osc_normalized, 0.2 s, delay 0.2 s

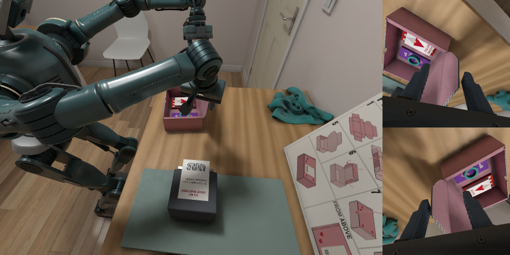R 612 -143 169, 4 42 -91, -96 28 9, 51. L 615 151 169, 3 -42 -91, 95 29 -10, 51. Base. Camera 578 -577 539, 0 67 -74, 100 -2 -2

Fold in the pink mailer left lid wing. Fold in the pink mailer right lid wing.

[0.001, -0.001, -0.001, 0.005, -0.012, 0.000, 0.79, 0.000, 0.000, 0.000, 0.000, 0.000, 0.000, 0.79, 0.000, 0.000, 0.000]
